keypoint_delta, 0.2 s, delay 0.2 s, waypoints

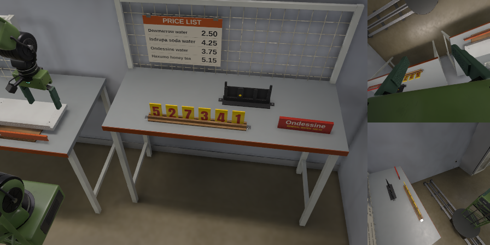R -540 801 864, 0 100 -1, -95 0 30, 104. Base. Camera 1239, -3 73 68, 100 5 0

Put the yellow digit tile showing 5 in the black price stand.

R502500500499500499499500499 B500432470
